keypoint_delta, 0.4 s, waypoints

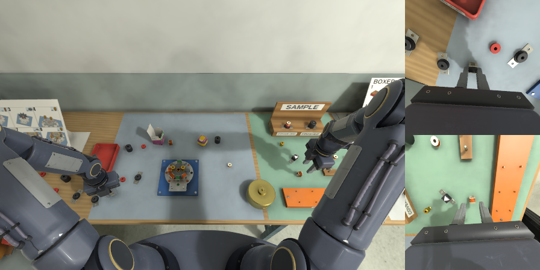R 433 706 387, 0 100 1, 6 1 -100, 31. L -369 768 298, 0 100 0, 93 0 36, 19. Base. Head 0 52. Camera 1592, 0 79 61, 100 0 0

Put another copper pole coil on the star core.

R500500500 L499494500492500496509500503 B500500500
